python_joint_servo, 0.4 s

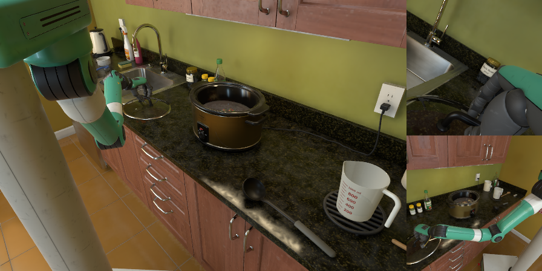R joints -15 31 78 -39 -67 52, 853 89 75, 32 -10 -94, 78 -53 33, 11, tips 21 39 153, 29 71 155, 6 70 155. Camera -511 -383 718, 83 10 -55, 8 -100 -6
arm.servo_j([-0.267, 0.546, 1.357, -0.678, -1.176, 0.905])
arm.gripper.move(0.011)
arm.move_thumb(0.021, 0.039, 0.153)
arm.move_index(0.029, 0.071, 0.155)
arm.move_middle(0.006, 0.070, 0.155)

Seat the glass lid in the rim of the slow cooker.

arm.servo_j([-0.267, 0.546, 1.356, -0.678, -1.176, 0.905])
arm.gripper.move(0.000)
arm.move_thumb(0.025, 0.073, 0.140)
arm.move_index(0.029, 0.051, 0.146)
arm.move_middle(0.007, 0.059, 0.149)
